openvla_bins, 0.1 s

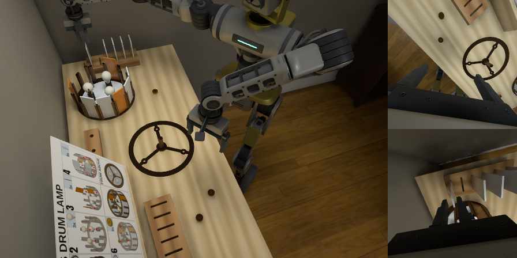R -514 -416 1260, -4 58 81, 94 -25 22, 22. L 40 34 865, -4 58 81, -84 -46 29, 110. Base. Camera 969, 4 -58 -81

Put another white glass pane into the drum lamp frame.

128 132 133 128 128 128 50 128 128 128 128 128 128 255 128 128 128
